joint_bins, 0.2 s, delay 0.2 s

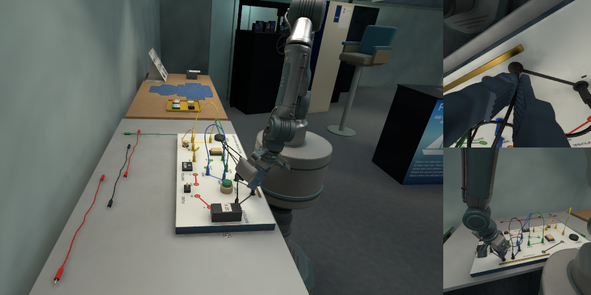R joints -82 25 134 -31 29 137, 139 350 74, 24 -11 -96, 45 89 1, 2. Torso joints 192. Base. Camera 105 1207 629, 17 -88 -44, -97 -22 7

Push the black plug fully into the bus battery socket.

128 124 129 133 130 123 57 128 128 128 128
